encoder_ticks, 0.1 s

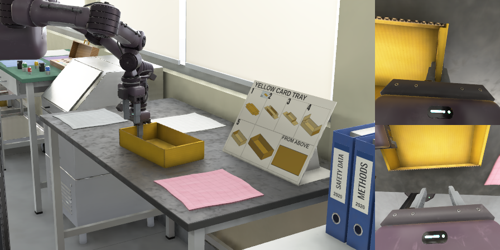R joints 87 29 -108 100 -71 -6 -49, 435 -98 961, -1 0 -100, 50 -86 0, 57. L joints 61 23 -96 70 -65 -19 -17, 470 110 816, -1 0 -100, -47 88 1, 9. Torso joints 860. Base. Camera 342 -2146 1523, 14 95 -28, 99 -14 0
3034,2375,822,3187,1236,1979,1486,57,2741,2306,959,2847,1314,1830,1852,9,860,0,0,2048

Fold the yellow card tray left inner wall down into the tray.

3035,2410,825,3212,1233,1974,1509,54,2758,2262,951,2754,1323,1867,1777,0,859,0,0,2048
